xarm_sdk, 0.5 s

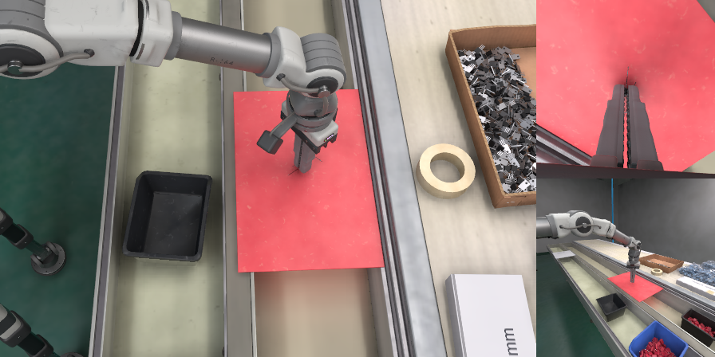R 465 515 91, 0 0 -100, -99 15 0, 3. Camera 725 120 910, -30 36 -88, 74 67 2
arm.set_servo_cartesian([465.0, 514.9, 91.0, 179.9, -0.1, -98.6])
arm.set_gripper_position(30)

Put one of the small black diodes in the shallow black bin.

arm.set_servo_cartesian([465.0, 515.1, 120.0, 179.9, 0.0, -98.6])
arm.set_gripper_position(63)
